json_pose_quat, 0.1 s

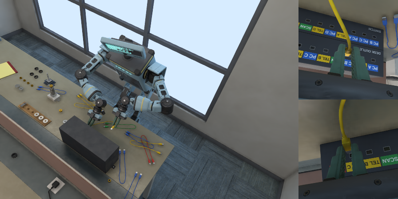R 617 15 53, 72 0 -69, -1 100 -1, 13. L 548 226 172, 66 3 -75, -4 100 0, 13. Base. Camera 1342 876 1568, -62 -31 -72, -56 82 12
{"right": {"position": [0.617, 0.015, 0.053], "rotation": [0.392, -0.008, 0.920, -0.001], "gripper": 0.013}, "left": {"position": [0.548, 0.226, 0.172], "rotation": [0.353, -0.020, 0.936, 0.010], "gripper": 0.013}, "base": [0.000, 0.000, 0.000]}

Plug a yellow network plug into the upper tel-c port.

{"right": {"rotation": [0.392, -0.007, 0.920, 0.002], "gripper": 0.000}, "left": {"position": [0.549, 0.216, 0.178], "rotation": [0.385, -0.001, 0.923, 0.001], "gripper": 0.000}}
